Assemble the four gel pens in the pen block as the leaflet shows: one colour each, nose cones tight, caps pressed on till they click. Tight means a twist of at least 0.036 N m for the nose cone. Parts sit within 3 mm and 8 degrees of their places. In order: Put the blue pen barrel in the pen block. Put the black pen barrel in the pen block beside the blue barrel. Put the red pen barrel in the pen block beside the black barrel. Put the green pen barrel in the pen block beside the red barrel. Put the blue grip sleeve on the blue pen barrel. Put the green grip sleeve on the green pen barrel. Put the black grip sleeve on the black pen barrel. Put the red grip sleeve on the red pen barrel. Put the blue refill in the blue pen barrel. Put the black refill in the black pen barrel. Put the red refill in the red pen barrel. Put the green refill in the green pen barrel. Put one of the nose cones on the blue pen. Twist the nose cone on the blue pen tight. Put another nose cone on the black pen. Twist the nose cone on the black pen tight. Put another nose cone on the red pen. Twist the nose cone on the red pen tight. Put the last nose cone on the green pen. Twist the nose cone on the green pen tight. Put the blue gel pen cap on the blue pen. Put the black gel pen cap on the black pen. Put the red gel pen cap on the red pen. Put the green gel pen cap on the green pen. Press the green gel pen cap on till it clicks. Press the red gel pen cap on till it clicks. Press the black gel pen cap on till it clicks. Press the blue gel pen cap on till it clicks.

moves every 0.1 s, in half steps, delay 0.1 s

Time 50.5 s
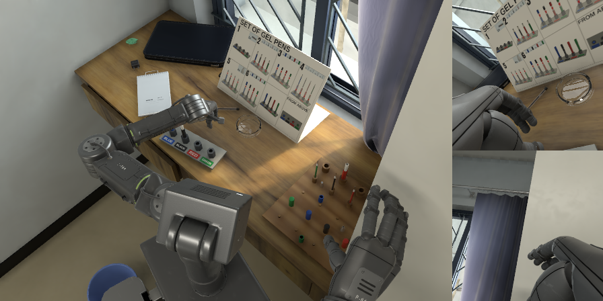C555 R525633312510542590558424529081t513490603i518589604m503590605r489590602l476588586e481676211 L466781473498600500471499404019t512476605i520444606m506445606r492467555l482467550e394733416

L631494450499540498500e563454567
L630496448499540498500
L632496448499540498500
L632496448499540498500
L633494449499540498500
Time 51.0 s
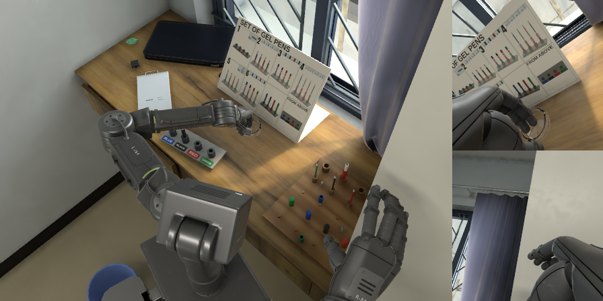C555 R525633312510542590558424529081t513490603i518589604m503590605r489590602l476588586e481676211 L490780464499600500448499415019t512476605i520444606m506445606r492467555l482467550e405725427

L633494449499540498500
L631494450499540498500
L633494449499540498500
L631494450501540497500
L631494450501540497500
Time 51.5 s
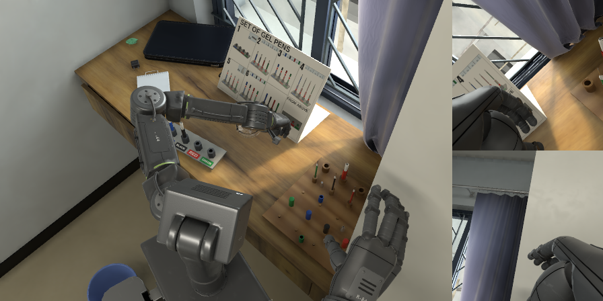C555 R525633312510542590558424529081t513490603i518589604m503590605r489590602l476588586e481676211 L518779453499600500426499433019t512476605i520444606m506445606r492467555l482467550e428716438

L631494450501540497500
L631494450499540498500
L631494450499538498500
L629498451501536497500
L625504452501532497500
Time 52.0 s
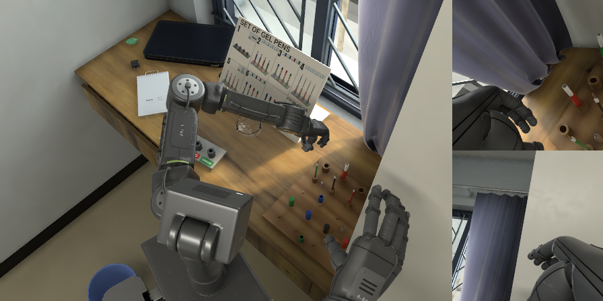C555 R526633312510542590558424529081t513490603i518589604m503590605r489590602l476588586e481676211 L545778443499600500410499457019t512476605i520444606m506445606r492467555l482467550e453711441

L606520459501524497500
L582534468501516497500e584514478
L549542482e558516483
L523538492
L506526500
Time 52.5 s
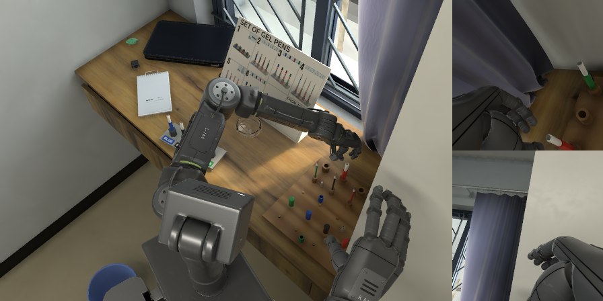C555 R526633312510542590558424529081t513490603i518589604m503590605r489590602l476588586e481676211 L567784435499600500404499473019t512476605i520444606m506445606r492467555l482467550e475713436

L498512501499500498500
hold
hold
hold
hold
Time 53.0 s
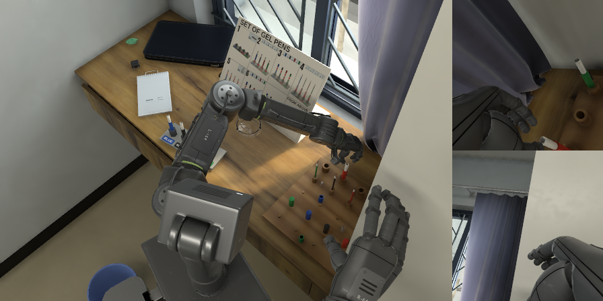C555 R526633312510542590558424529081t513490603i518589604m503590605r489590602l476588586e481676211 L567787435500600500404500473019t512476605i520444606m506445606r492467555l482467550e475714436

hold
L496498499
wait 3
L497500499
hold
hold
L497512499
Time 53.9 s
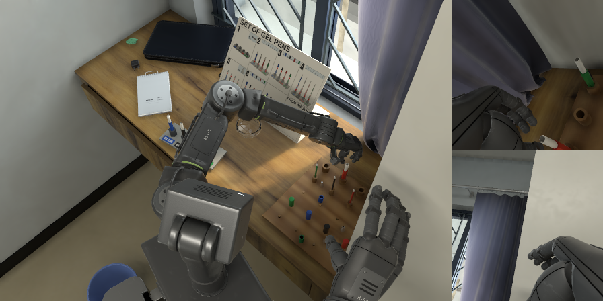C555 R526633312510542590558424529081t513490603i518589604m503590605r489590602l476588586e481676211 L567787435500600500404500473019t512476605i520444606m506445606r492467555l482467550e475714437

L497526497
L497544497
L499552498
L499548498
L497536499
